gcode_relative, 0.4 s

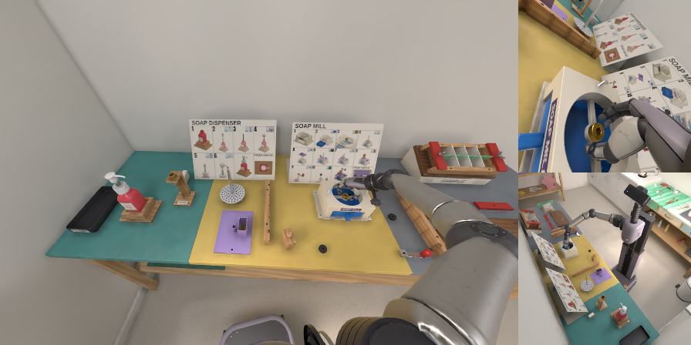R 492 -473 81, 2 -1 -100, 85 53 2, 37, tips 13 15 105, 20 64 105, 6 63 105, -9 35 53. Base. Head -12 46. Camera 130 -19 681, 68 -14 -72, -20 -98 0

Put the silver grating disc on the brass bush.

G91 G1 X0.7 Y-0.1 Z11.9
M100 (ring) 0.0 -0.3 1.0
